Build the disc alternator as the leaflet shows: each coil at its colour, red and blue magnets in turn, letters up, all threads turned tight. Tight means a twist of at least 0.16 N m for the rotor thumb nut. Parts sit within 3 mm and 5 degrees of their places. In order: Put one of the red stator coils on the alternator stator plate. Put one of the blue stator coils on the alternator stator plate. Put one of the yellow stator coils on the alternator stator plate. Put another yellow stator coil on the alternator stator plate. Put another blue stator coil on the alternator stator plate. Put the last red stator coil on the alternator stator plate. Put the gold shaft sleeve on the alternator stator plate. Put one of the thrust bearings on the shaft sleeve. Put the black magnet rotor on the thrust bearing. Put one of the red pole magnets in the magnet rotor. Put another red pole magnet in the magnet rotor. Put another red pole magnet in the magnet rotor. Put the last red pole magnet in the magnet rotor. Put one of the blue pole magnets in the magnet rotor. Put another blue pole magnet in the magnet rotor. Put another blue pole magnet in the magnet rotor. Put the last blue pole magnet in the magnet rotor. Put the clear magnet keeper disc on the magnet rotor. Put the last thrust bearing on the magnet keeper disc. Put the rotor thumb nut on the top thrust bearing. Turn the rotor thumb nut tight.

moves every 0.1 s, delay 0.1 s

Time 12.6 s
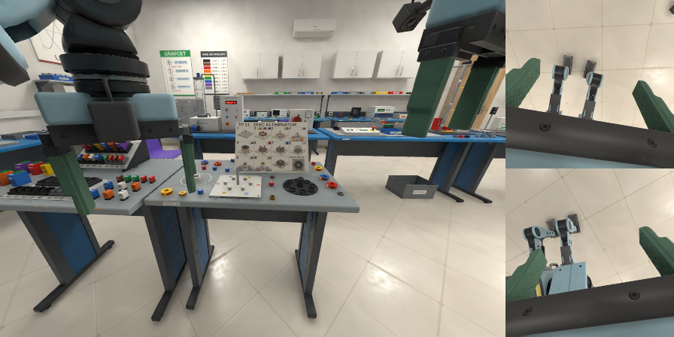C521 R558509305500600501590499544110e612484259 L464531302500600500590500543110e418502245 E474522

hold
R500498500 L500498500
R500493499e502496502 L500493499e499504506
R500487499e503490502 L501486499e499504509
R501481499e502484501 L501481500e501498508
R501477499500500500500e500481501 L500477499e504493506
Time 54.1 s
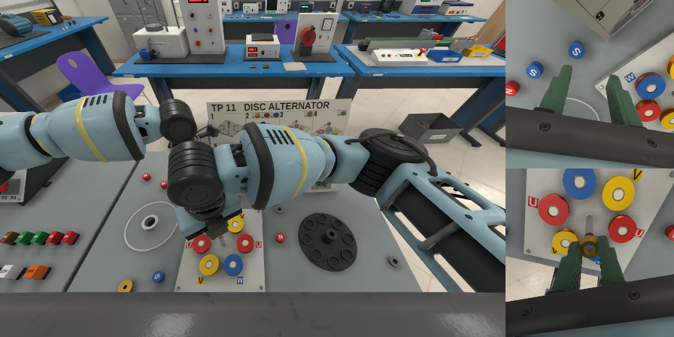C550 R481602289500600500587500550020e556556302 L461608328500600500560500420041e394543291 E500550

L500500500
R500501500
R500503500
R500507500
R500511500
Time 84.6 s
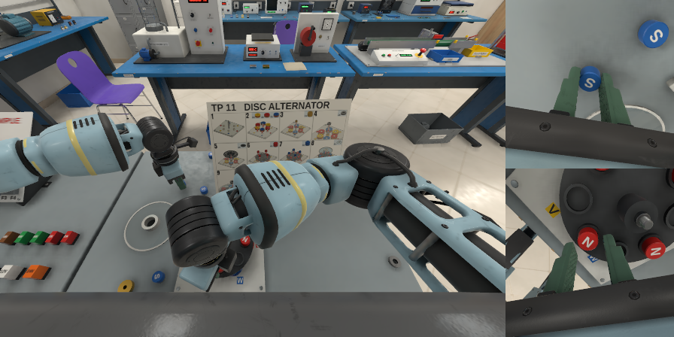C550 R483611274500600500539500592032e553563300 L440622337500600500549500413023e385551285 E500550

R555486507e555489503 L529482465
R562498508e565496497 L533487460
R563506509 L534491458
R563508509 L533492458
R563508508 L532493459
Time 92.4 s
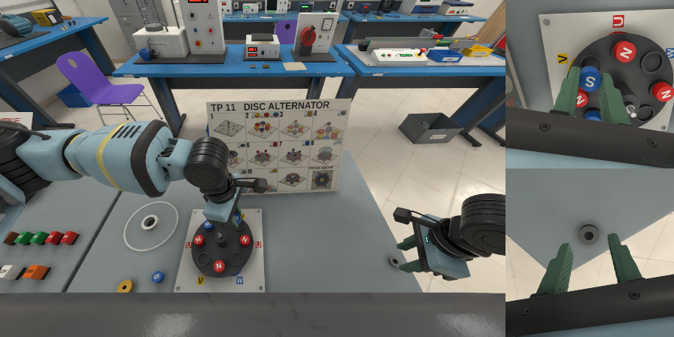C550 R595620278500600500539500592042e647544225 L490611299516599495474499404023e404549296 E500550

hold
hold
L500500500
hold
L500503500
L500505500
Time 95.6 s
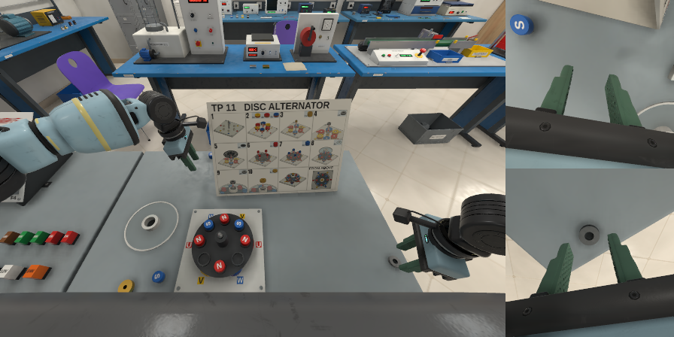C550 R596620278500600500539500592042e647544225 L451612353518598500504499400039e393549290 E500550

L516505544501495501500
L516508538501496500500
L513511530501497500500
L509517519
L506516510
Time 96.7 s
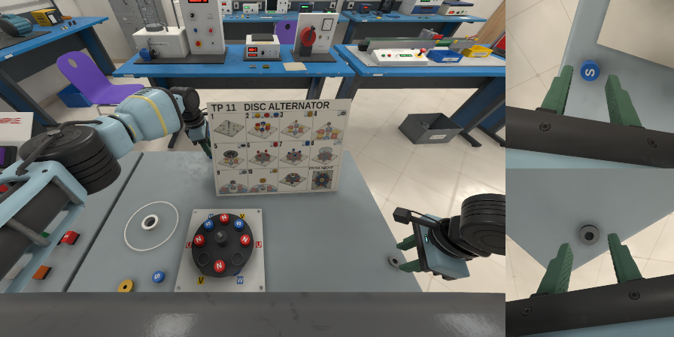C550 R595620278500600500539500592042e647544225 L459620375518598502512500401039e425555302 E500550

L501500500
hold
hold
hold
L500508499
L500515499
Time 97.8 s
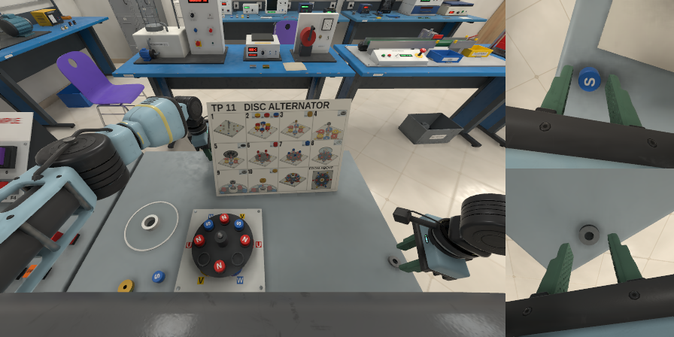C550 R596620278500600500539500592042e647544225 L459627375518598502512500401038e428558301 E500550

L499501500
hold
L500498499
L498487496
L494475491e470483498
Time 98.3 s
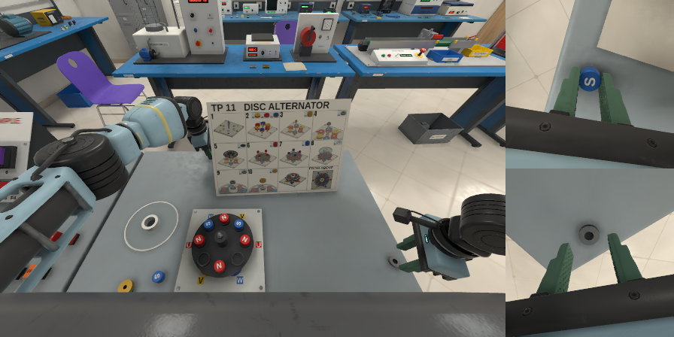C550 R595620278500600500539500592042e647544225 L459626375518598502512500401023e427558301 E500550

L489474482
L485481472500499500500
L483485467
L488486461499499499500
L494486454499498499500e458489480
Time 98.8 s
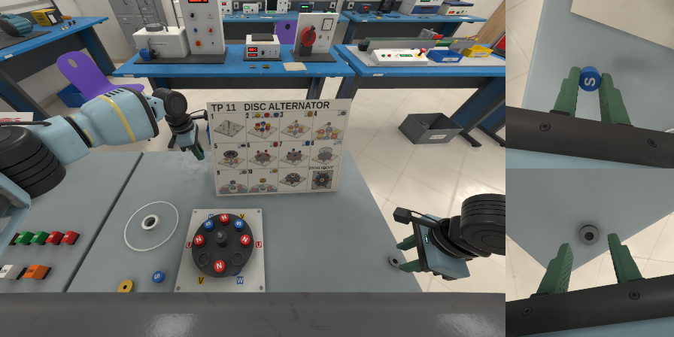C550 R596620278500600500539500592042e647544225 L452615362517599503513501401023e405551296 E500550

L504486448499498500500e464488480
L514486445499498500500e473491483
L523486446499498500500e483492488
L528486448499497499500e492492494
L531486448
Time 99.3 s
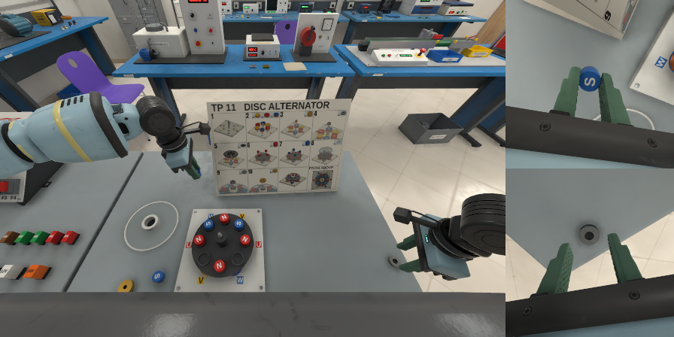C550 R596620278500600500539500592042e647545225 L458607334517598504518501402023e387546287 E500550

L531487448499498500500
L531486449499498500500
L531486448499498500500e510491508
L531486448499497500500e515490511
L531486449e522491514
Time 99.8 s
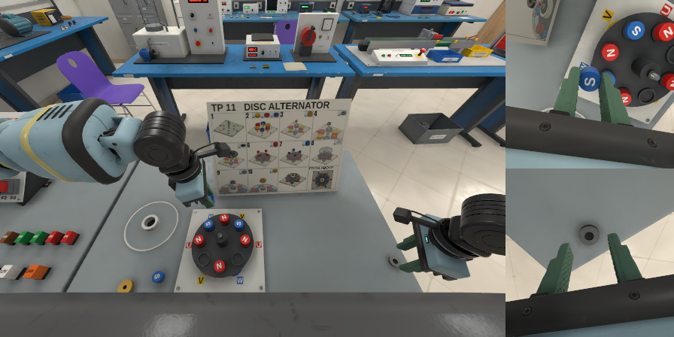C550 R596620278500600500539500592042e647544225 L474600306517598504522501402023e388542288 E500550

L532489449500498500500e527493517
L532496448e535495520
L526512457499499500500
L518534470
L510541482
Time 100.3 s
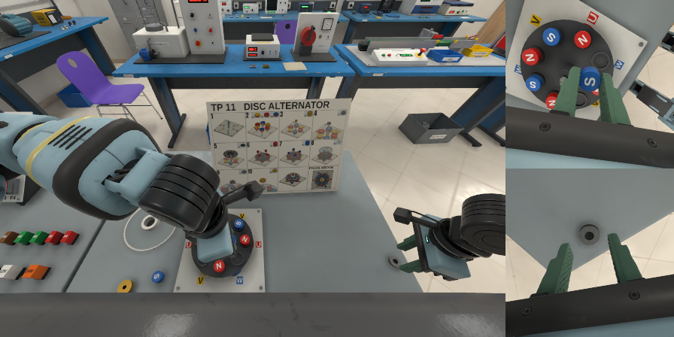C550 R595620278500600500539500592042e647544225 L489600280516599505525501403023e404540297 E500550

L504536492
L501522498
L500509500
hold
hold
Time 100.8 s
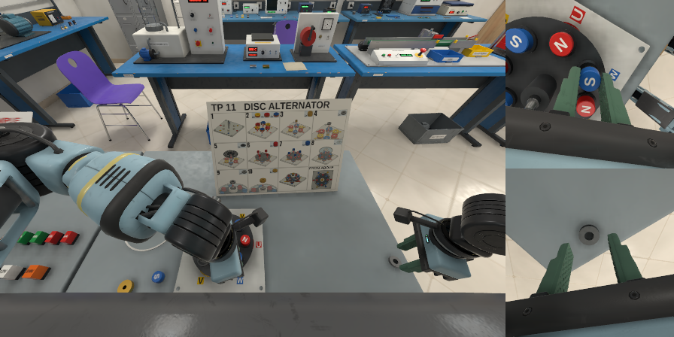C550 R595620278500600500539500592042e647544225 L491614277517598504525500403023e409551298 E500550

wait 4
L499500501
hold
hold
hold
L501502500
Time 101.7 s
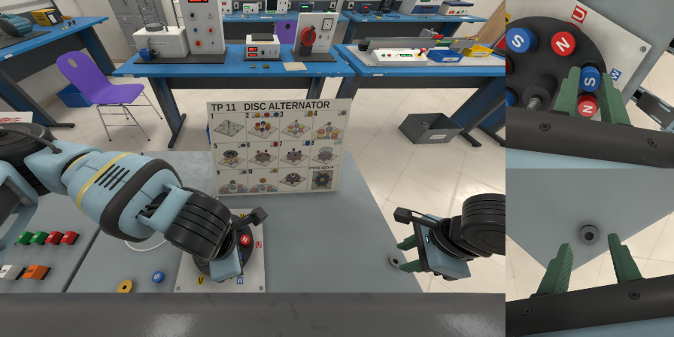C550 R596620278500600500539500592042e647544225 L491614277517599504525500403023e409550298 E500550

L502504500
L501505500
L500505500
L500505500
L500505500
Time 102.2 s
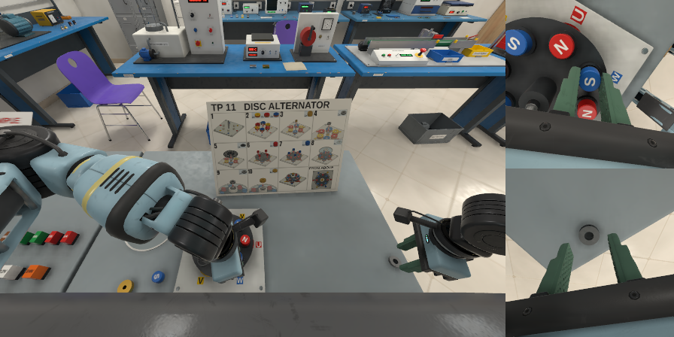C550 R595620278500600500539500592042e647544225 L491616277517599504525500403023e409552298 E500550

hold
L500501500
hold
hold
L500500500500500500510
L500500500500500500509
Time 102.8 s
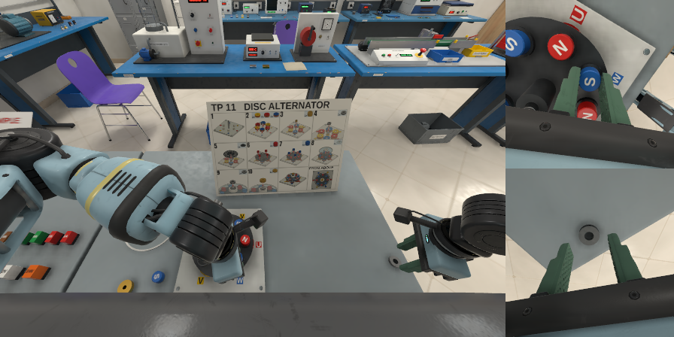C550 R595620278500600500539500592042e647544225 L492617277517598504525500403024e409553298 E500550

hold
hold
L500493500
L500480500e501484501
L496467503e492474500
L488458509e481469495
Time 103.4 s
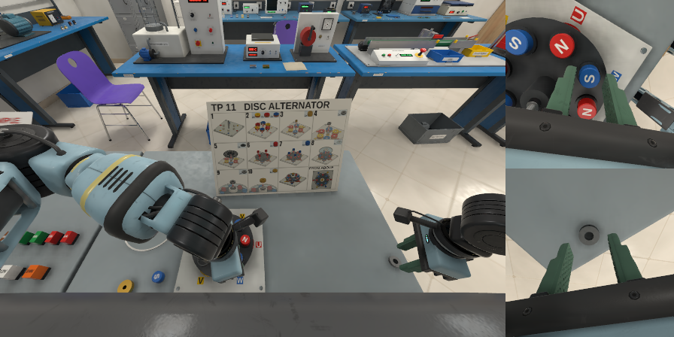C550 R596620278500600500539500592042e647544225 L492613277517598504525500403032e409550298 E500550

L477467515500505499507
L466487520500513497500
L459505516499520496500
L457512505498524495500
L458513493499527495500
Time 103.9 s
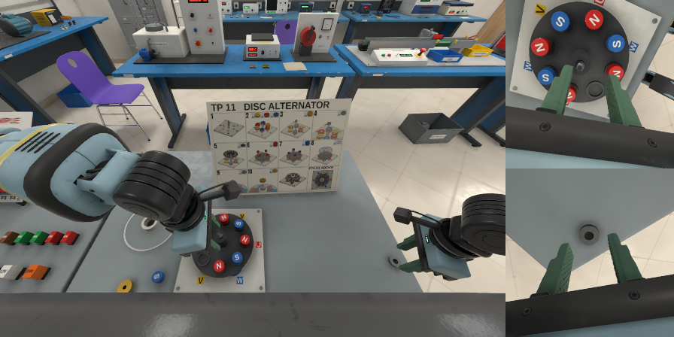C550 R596620278500600500539500592042e647544225 L477602285521598501508499400039e389543288 E500550

L459513484499528495500
L460512479499529495500
L460512477499529495500e467502454
L461514476499526495500e472500454
L463518476500521496500
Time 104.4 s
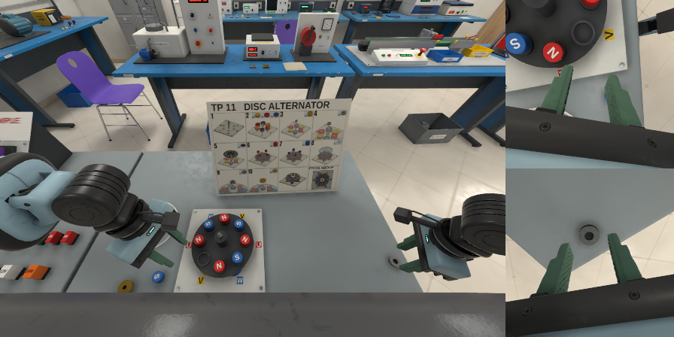C550 R596620278500600500539500592042e647544225 L455609277527595486457498410039e366547263 E500550

L470522480500514498500
L482523489
L492518496500502500500
hold
L499501500
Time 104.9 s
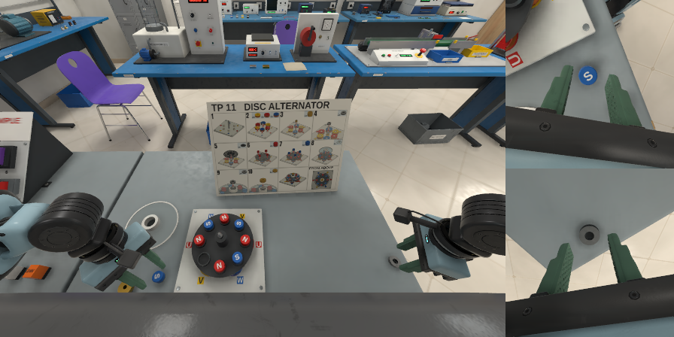C550 R596620278500600500539500592042e647544225 L442619269527594479438501421039e359549248 E500550

hold
hold
L500508501
L500515501
L500516500
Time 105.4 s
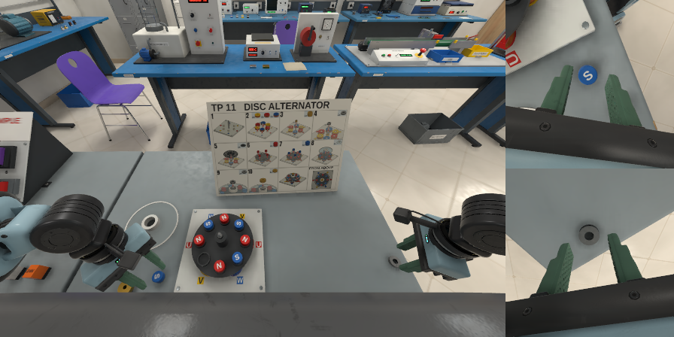C550 R595620278500600500539500592042e647544225 L442621269527594479438501421039e359550248 E500550

L500512500
L500507500
L500504500500500500475
hold
hold
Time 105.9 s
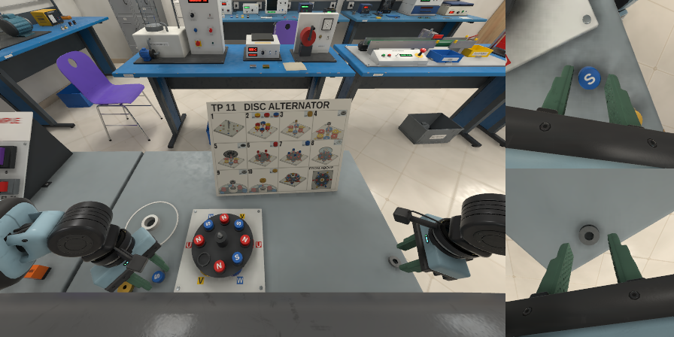C550 R595620278500600500539500592042e647544225 L442626269527594479438500421031e360552249 E500550

hold
L500498500
L502485500
L506471502
L522466507e510491524
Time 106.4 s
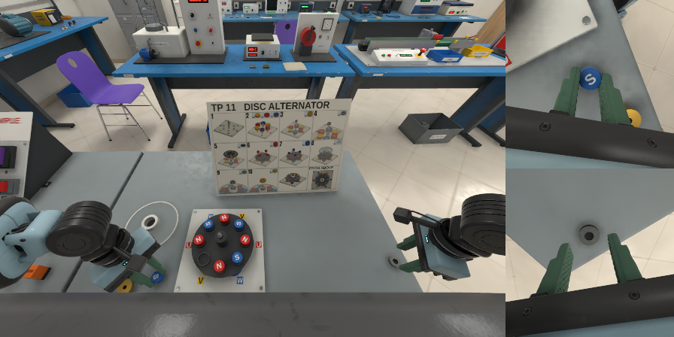C550 R596620278500600500539500592042e647544225 L442624269527594479438501421023e360551249 E500550

L540470512e521493547
L551481516e533498560
L553493516e539503558
L542502512e535506543
L527506508e524506525
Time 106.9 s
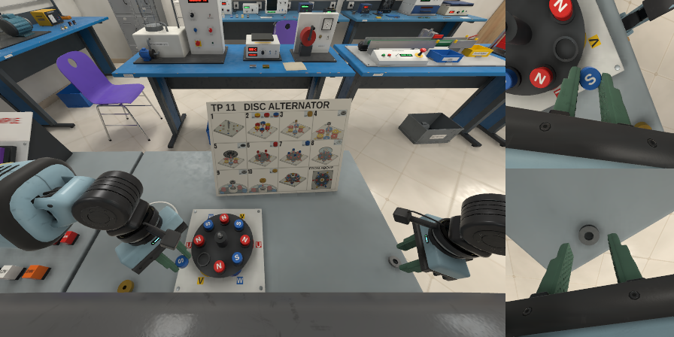C550 R595620278500600500539500592042e647544225 L462612275527594479438500421023e373549272 E500550

L513506504
L504502501
hold
hold
L499502501
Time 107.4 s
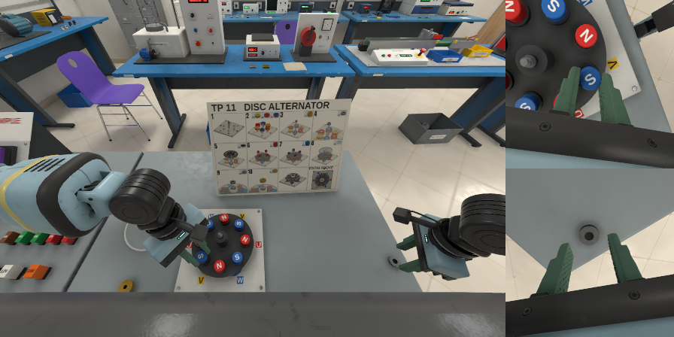C550 R596620278500600500539500592042e647544225 L470614277527594479438500421023e379551279 E500550

L499505501
L499507500
L500508500
L500506500
L500504500
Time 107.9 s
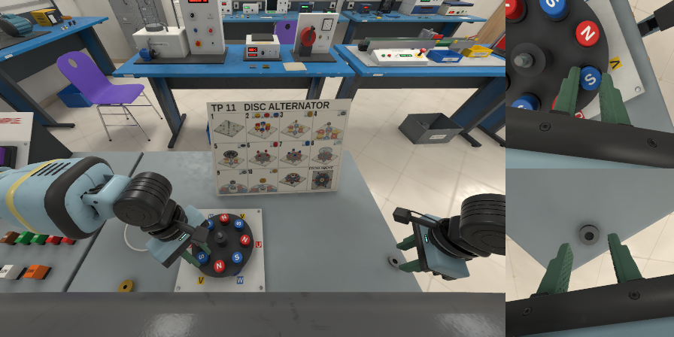C550 R595620278500600500539500592042e647544225 L470617277527594479438500421023e379552279 E500550

hold
hold
hold
L500500500500500500510
L500500500500500500509
hold
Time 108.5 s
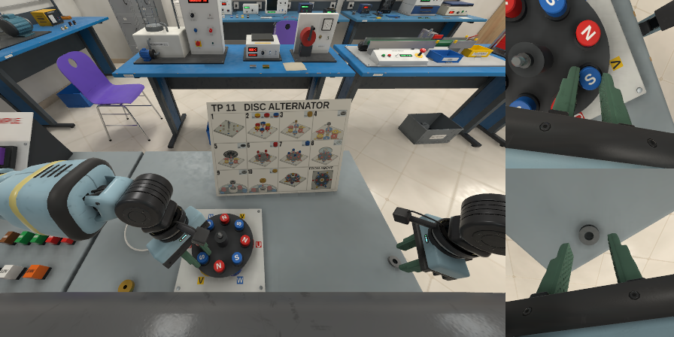C550 R596620278500600500539500592042e647544225 L470617277527594479438500421031e379553279 E500550

hold
L498494501
L495483502
L484481509501500501528
L468489518503500504500
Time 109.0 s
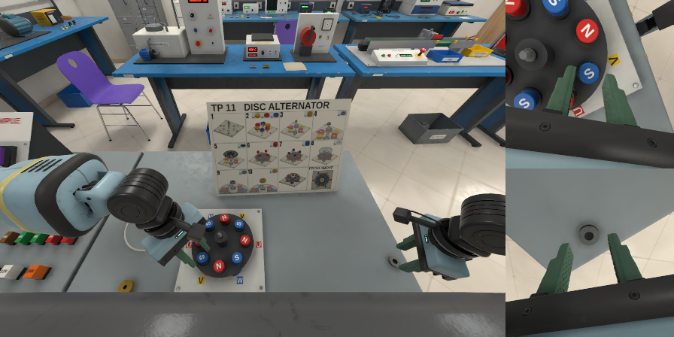C550 R595620278500600500539500592042e647544225 L468613278527594480438501421032e378551278 E500550

R500500500 L456498525505500507500
L452505527506500509500e482491478
L451509528508500510500e484492479
L451510529508500511500
L451510528508500511500
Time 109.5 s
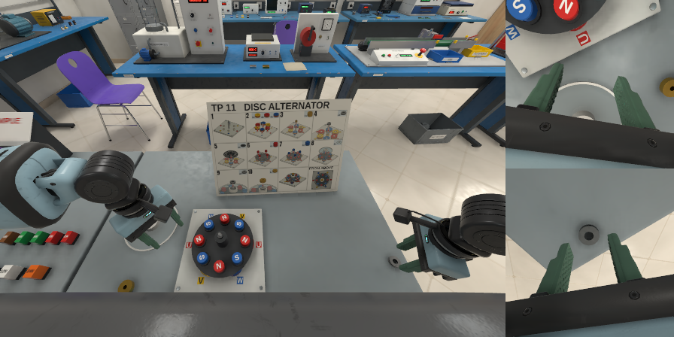C550 R596620278500600500539500592042e647544225 L444614292513599490438501421060e368546267 E500550

L453510527508500510500
L461512522506500508500
L475513514
L487510507
L495505503
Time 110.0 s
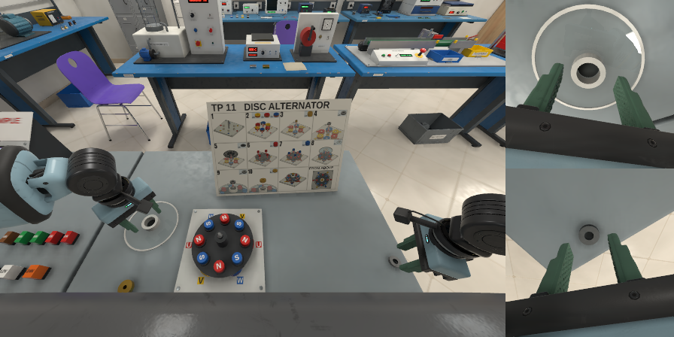C550 R596620278500600500539500592042e647544225 L424620303500600500438500421060e364546259 E500550

hold
hold
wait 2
L500508501
L500515501
L500516501
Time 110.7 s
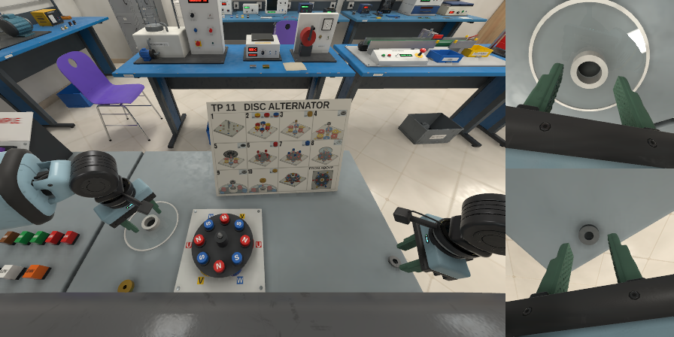C550 R596620278500600500539500592042e647544225 L423623304500600500438500421060e364547259 E500550

L500513500e502501503
L500508499
L500504501501500500475
hold
hold
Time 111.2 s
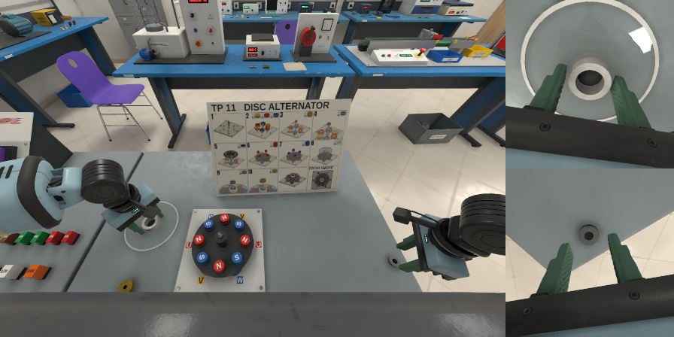C550 R596620278500600500539500592042e647544225 L424628304500600500438500421046e364549260 E500550

hold
L500497500
L501485499
L505471498
L519462495
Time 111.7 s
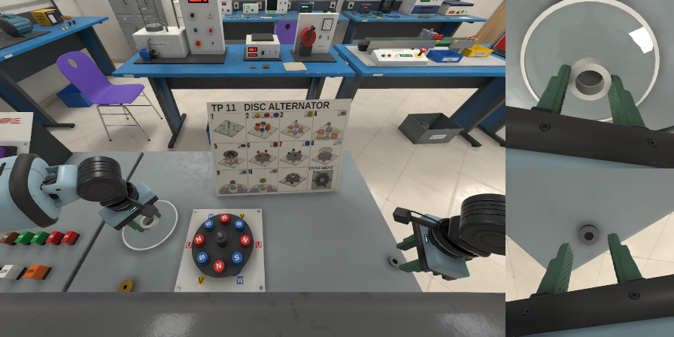C550 R596620278500600500539500592042e647544225 L424624304500600501438501421044e364548259 E500550

L534460491
L546467488e520488531
L552475485e527487538
L554479484499500500500
L555480484
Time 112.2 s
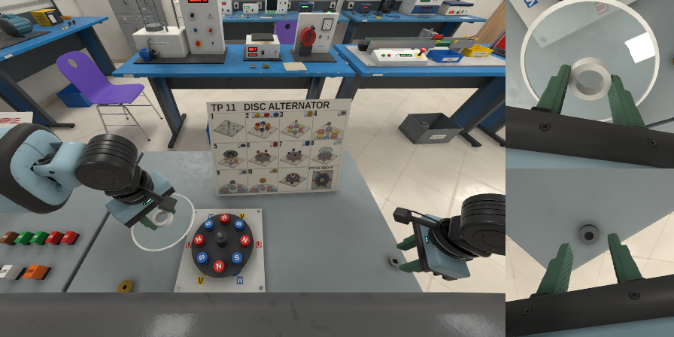C550 R596620278500600500539500592042e647544225 L446606298500600501438500421044e371542271 E500550

L555481485
L555482485
L553492485e551493534
L548505487e549499528
L530517492
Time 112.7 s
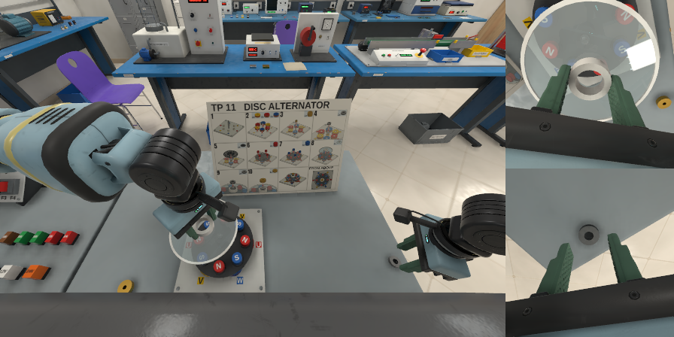C550 R596620278500600500539500592042e647544225 L475598289500600500438500421044e395537292 E500550

L512523496
L502516499
hold
L500500500
hold
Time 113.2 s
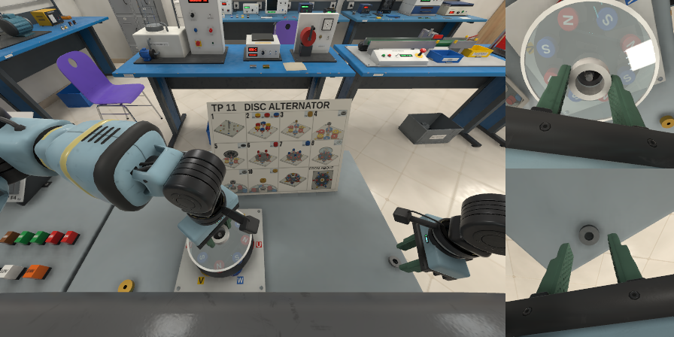C550 R596620278500600500539500592042e647544225 L481606288500600500439500421044e404541297 E500550

hold
hold
L499502501
L499504502
L500505501
L500504500
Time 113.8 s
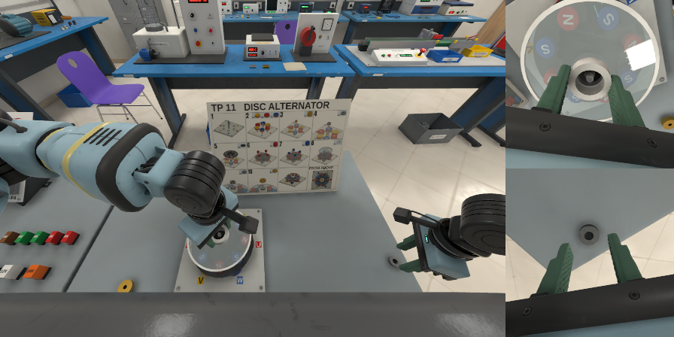C550 R596620278500600500539500592042e647544225 L480607288500600500439500421044e404542296 E500550

L500504500
L500504500
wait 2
L500501500
L500500500
hold
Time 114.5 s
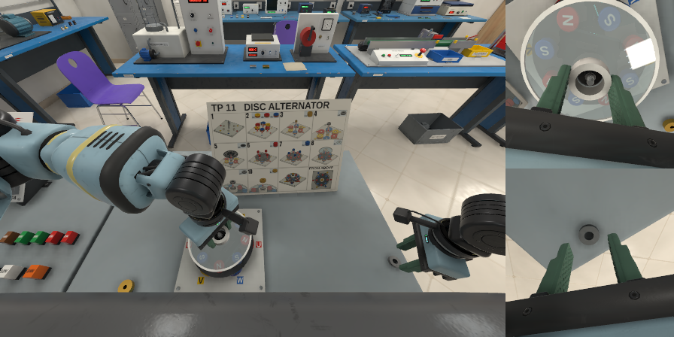C550 R596620278500600500539500592042e647544225 L480608288501600500438500421044e404543296 E500550

hold
L501501499
hold
L500502500
L500502500
L500501500
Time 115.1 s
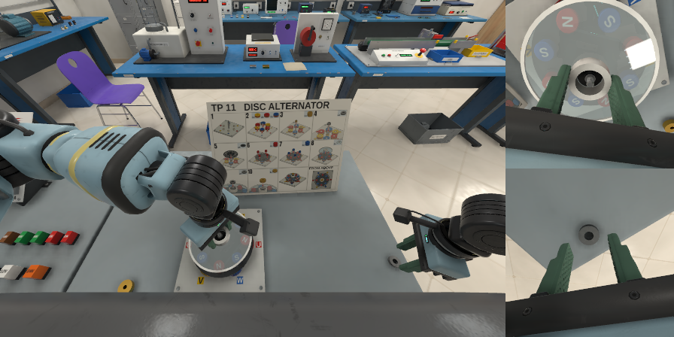C550 R596620278500600500539500592042e647544225 L481609288500600500438500421044e404543297 E500550

hold
hold
R500509499
R500518498 L500501500
R500519498 L500507500
R500515500 L500513500
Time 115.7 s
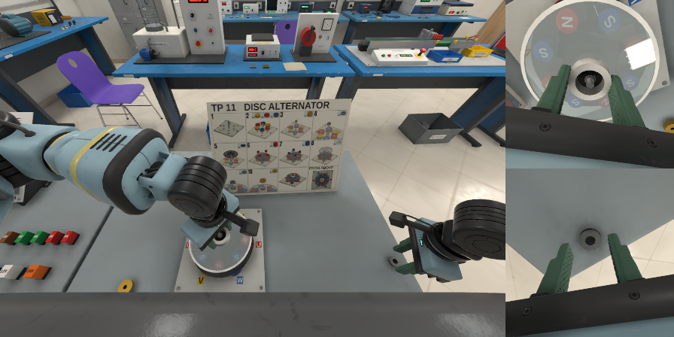C550 R595625278500600500539500592042e647545226 L481609288500600500438500421044e404544297 E500550

R500510500 L499511500
R500505500500500500475 L499505501500500500510
L500502500500500500508
hold
hold
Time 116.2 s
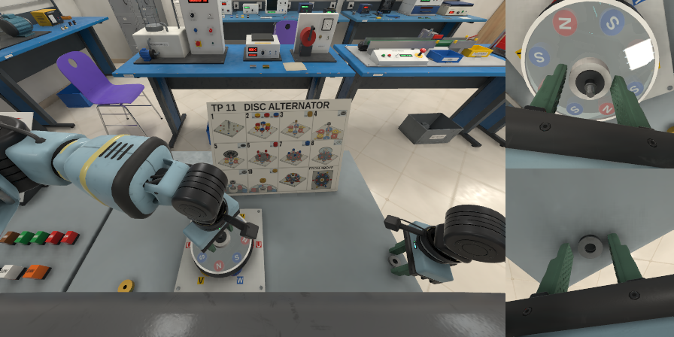C550 R596629278500600500539500592042e647546227 L481613288500600500438500421052e404547297 E500550

hold
hold
hold
hold
R499498500 L499497500
R494486501 L498485500
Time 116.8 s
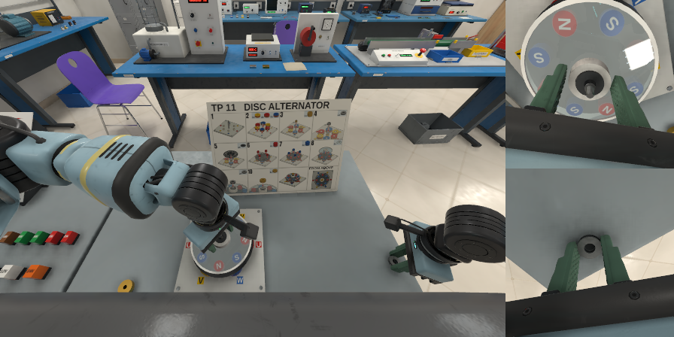C550 R596629278500600500539500592027e647546227 L481613288500600500438500421052e404547297 E500550

R486474503 L494473500500500500493
R468473508 L476475501499500499500e472482486
R451478512e490511551 L456485502498500498500e450489472
R441483514e483513566 L446499501496500495500e438501458
R439487514e474513570 L444510498494500492500e437510447
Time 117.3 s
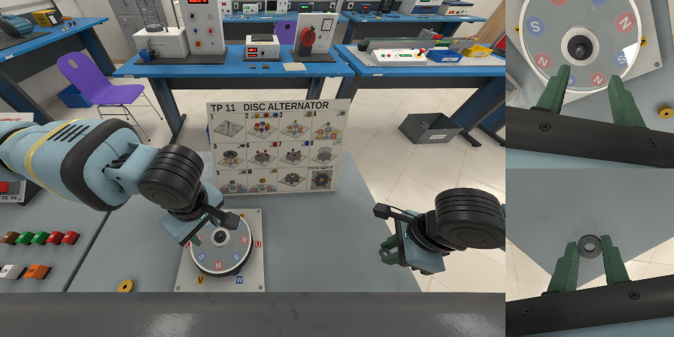C550 R582618281500600500539500592027e644549239 L470604289502600499439500421045e392540290 E500550

R439489513e466512570 L444514490493500492500e441512439
R439489512e459510566 L447515482493500492500e450510435
R439489511e452508562 L451515473494500492500e458507430
R439489509e446504556 L455515466494500492500
R438489506 L459515460493500492500
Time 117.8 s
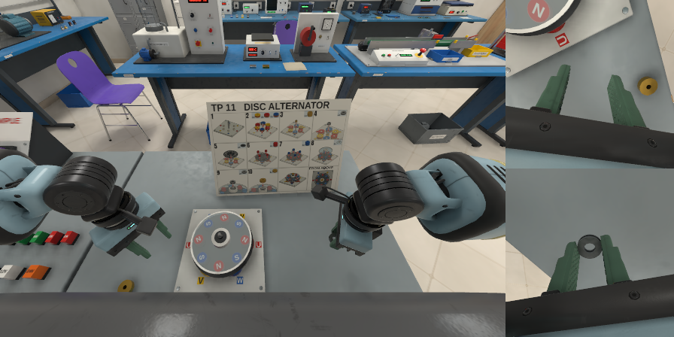C550 R549611288500600500539500592027e625554275 L441610281517598487438500421045e362545256 E500550

R438489504 L464515461494500492500
R438489501 L474515469
R438489499 L483514481499500499500
R438489499e436495523 L492509492
R439489499e437493517 L497504498
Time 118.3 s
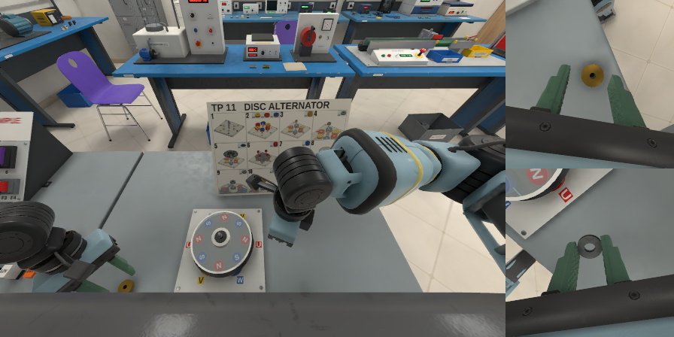C550 R515605290501600500539500592027e591555298 L424618264527594479438501421045e354545226 E500550

R439490498e438493511
R442491497
R455497497
R470504498
R485505500
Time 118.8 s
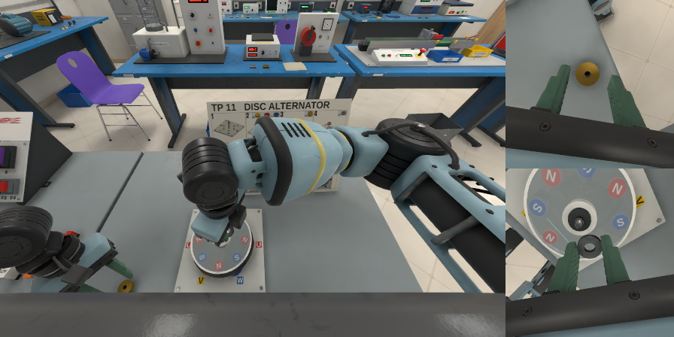C550 R485600289501600500539500592027e560552303 L424619263527594479438500421045e354545225 E500550

hold
hold
hold
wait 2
R501500500
hold
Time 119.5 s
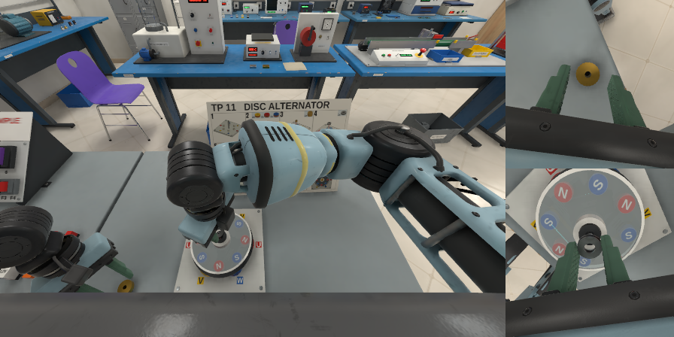C550 R481602289500600500539500592027e556553302 L424619263527594479438500421045e354545225 E500550

R501500499
hold
hold
hold
R500503501
R499507501
